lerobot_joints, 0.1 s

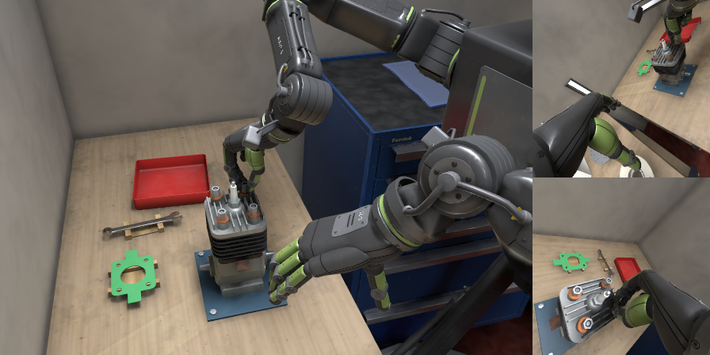R joints 116 37 -120 120 76 -97 138, 440 -223 204, 1 -2 -100, 50 -86 3, 5, tips 16 36 124, 24 55 125, 6 57 125, -10 40 64, -21 39 58. L joints 101 51 -87 118 83 -65 33, 453 113 276, 0 0 -100, -78 62 0, 96, tips 15 12 123, 21 -106 124, 4 -106 125, -13 -107 122, -28 -104 102. Torso joints 432. Base. Camera 667 438 706, -31 -76 -57, -93 38 0
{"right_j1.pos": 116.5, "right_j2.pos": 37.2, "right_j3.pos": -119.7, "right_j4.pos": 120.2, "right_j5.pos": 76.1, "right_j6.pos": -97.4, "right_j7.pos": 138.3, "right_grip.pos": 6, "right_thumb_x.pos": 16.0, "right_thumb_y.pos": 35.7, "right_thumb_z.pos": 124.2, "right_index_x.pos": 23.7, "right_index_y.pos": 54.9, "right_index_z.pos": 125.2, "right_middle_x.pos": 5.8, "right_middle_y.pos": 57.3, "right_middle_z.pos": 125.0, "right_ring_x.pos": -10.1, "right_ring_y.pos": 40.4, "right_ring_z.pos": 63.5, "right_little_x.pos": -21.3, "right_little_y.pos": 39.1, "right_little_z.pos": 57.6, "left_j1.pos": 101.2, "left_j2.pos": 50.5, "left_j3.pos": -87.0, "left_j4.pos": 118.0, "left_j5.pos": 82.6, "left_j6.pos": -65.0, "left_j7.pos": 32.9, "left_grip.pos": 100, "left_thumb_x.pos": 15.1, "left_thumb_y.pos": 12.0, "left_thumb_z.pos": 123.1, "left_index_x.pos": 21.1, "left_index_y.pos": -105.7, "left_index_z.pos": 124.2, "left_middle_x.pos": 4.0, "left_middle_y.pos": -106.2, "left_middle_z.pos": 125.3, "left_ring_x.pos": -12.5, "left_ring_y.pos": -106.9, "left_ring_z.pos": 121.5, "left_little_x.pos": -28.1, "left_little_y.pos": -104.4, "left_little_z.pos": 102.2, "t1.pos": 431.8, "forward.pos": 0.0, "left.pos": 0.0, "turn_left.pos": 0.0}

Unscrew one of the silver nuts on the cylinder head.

{"right_j1.pos": 119.6, "right_j2.pos": 45.6, "right_j3.pos": -123.9, "right_j4.pos": 130.9, "right_j5.pos": 59.1, "right_j6.pos": -86.5, "right_j7.pos": 119.7, "right_grip.pos": 0, "right_thumb_x.pos": 15.9, "right_thumb_y.pos": 47.6, "right_thumb_z.pos": 120.7, "right_index_x.pos": 22.8, "right_index_y.pos": 49.6, "right_index_z.pos": 123.3, "right_middle_x.pos": 6.0, "right_middle_y.pos": 52.6, "right_middle_z.pos": 123.1, "right_ring_x.pos": -10.0, "right_ring_y.pos": 40.4, "right_ring_z.pos": 60.6, "right_little_x.pos": -20.5, "right_little_y.pos": 39.6, "right_little_z.pos": 56.0, "left_j1.pos": 101.2, "left_j2.pos": 50.4, "left_j3.pos": -87.0, "left_j4.pos": 117.9, "left_j5.pos": 82.6, "left_j6.pos": -65.0, "left_j7.pos": 32.9, "left_grip.pos": 100, "left_thumb_x.pos": 15.1, "left_thumb_y.pos": 12.0, "left_thumb_z.pos": 123.1, "left_index_x.pos": 21.1, "left_index_y.pos": -105.6, "left_index_z.pos": 124.2, "left_middle_x.pos": 4.0, "left_middle_y.pos": -106.2, "left_middle_z.pos": 125.3, "left_ring_x.pos": -12.5, "left_ring_y.pos": -106.9, "left_ring_z.pos": 121.5, "left_little_x.pos": -28.1, "left_little_y.pos": -104.4, "left_little_z.pos": 102.2, "t1.pos": 431.8, "forward.pos": 0.0, "left.pos": 0.1, "turn_left.pos": 0.0}
